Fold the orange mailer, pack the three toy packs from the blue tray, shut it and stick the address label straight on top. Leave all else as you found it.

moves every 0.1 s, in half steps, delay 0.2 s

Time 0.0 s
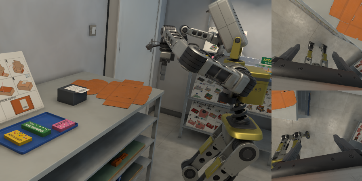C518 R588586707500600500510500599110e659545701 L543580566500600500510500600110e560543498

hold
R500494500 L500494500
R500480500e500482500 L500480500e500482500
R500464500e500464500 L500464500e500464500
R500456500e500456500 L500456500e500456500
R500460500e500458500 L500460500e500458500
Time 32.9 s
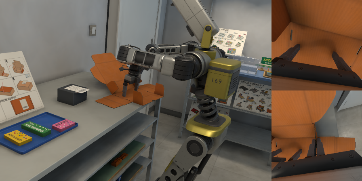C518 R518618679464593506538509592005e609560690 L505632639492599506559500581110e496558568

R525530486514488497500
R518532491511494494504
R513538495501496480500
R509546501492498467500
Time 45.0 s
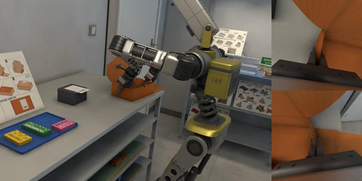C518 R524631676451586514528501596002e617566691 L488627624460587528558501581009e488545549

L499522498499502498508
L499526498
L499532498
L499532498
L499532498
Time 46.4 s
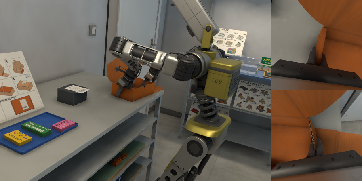C518 R524631676451586514528501596002e617566691 L488630624462589526558501581010e488547550

R505482496496508484500
R509468490490520467500
R497462475484548463500
R482462464482570470500
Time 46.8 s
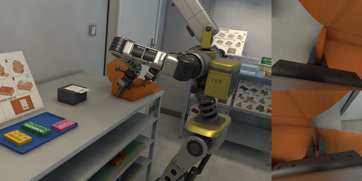C518 R525628675458590514532500595012e612563690 L488630624463589527558500581009e488547550

R483462472489552483500
R490462491495520493500
R499460503493504503500
R504460511486500509497
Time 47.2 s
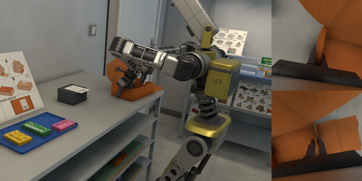C518 R523619669481597516564500577012e599559688 L488630624463589527558500581009e488547550

R524472540478502517500
R545484569472506521497
R556492581468508523500 L497520499
R557498583466508523500 L497512499
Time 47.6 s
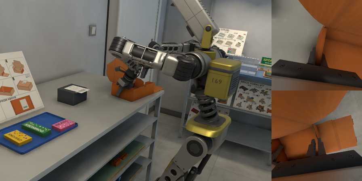C518 R525612672474596507565512575009e608558690 L488630624463589527558500581009e488547550

R554514580467510521500 L497510499
R555530578468514518494 L497510499504500500500
R552546575469516514500 L497510499508500499500
R548556570470516511500 L497508497511500496500
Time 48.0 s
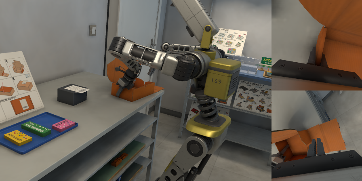C518 R538612690458590486565540564006e632562690 L488630624463589527559500581009e488546550

R537564552476514509500e515514494 L497508499511500496500
R524566536483510506500e501514497 L497508499509500496500
R511554517e494514500
R501536502497502499500e494512500 L497508499504500500500
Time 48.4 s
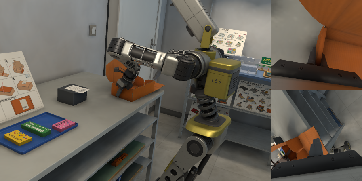C518 R549625705447580472567560544000e640566688 L488630624467589532559493581009e486547546

R487516483e491502504
R479506472500500500500e491498504
R483494477e496500501 L497510499498500505500
R491484488503498501500 L499510498495500508500
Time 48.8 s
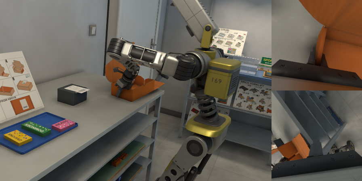C518 R549631705446579471567561542000e639567688 L488630624468588534558491581009e486548545

R489466487512490508500 L499510498491500510500
R481448477523482515500 L500510500491500510500
R473436467523480517500 L498516501496500508500
R467434459520484514510 L497522499
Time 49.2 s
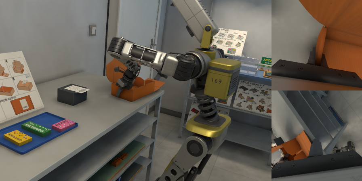C518 R546627701445579472564561546000e640566688 L488630624464589529559497581009e487547548

R460438451517488511507 L497524499
R455446444514490510516
R452466441512496510500
R451486439508502510530
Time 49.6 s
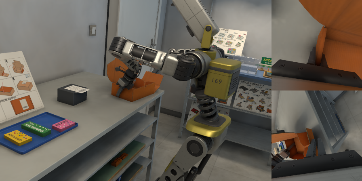C518 R539611692439577479551558564003e642563688 L488630624463589527559500581009e488547550

R459496447505506507500
R466502455501504504500
R478504474
R491504493
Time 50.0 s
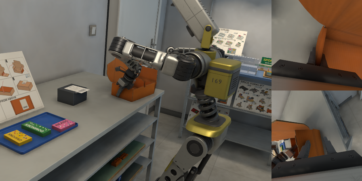C518 R531608681435574484548557567045e638563689 L488630624463589527559500581009e488547550

R498504501500500500500
L497524499501500504500
hold
hold
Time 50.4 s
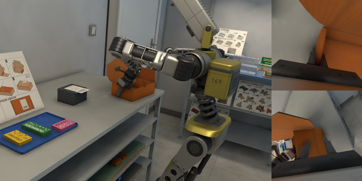C518 R528608678434573485548557566045e636564689 L488630624463589527559500581009e488547550

R483506478501502502518e486496503
R469512458504506505514
R467518459507504502500
R476524471507500495493
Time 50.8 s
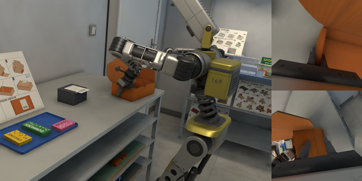C518 R527609676433573485548557566045e635563690 L488630624463589527559501581009e488547550

R484526480508500493500
R488526485510500492495
R492528490515498488500
R497530499520500484491
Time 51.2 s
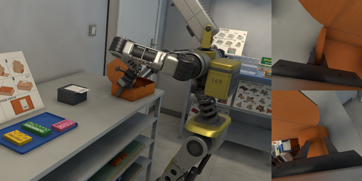C518 R522613669434575492551552569046e627565691 L488630624463589527559501581009e488547550

R499530503525500480500
R497532499524498478490
R500530504524500478500
R499534503524500478500
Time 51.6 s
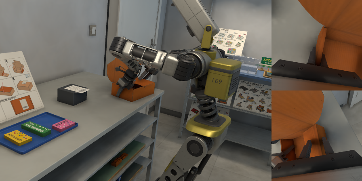C518 R522617669444582505556534576031e619565691 L488630624463589527559501581009e488547550

R496540501524500478500
R496540500525500480504
R495538498520500484500
R496538501513500489490
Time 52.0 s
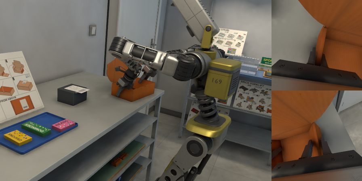C518 R522622669456587521559511580029e609565690 L488630624463589527559500581009e488547550

R503528507506500493485
R505518509501500497473
R509518512
R509518512
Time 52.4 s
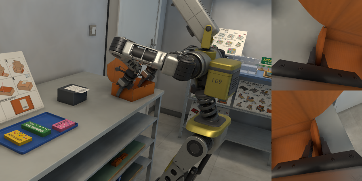C518 R522627670460588528560502580026e606566689 L488630624463589527559500581009e488547550

hold
R506520511
hold
hold
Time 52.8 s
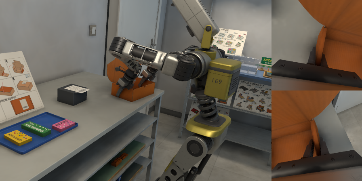C518 R522626670459587526559503580020e607566689 L488630624463589527559500581009e488547550

hold
hold
hold
hold
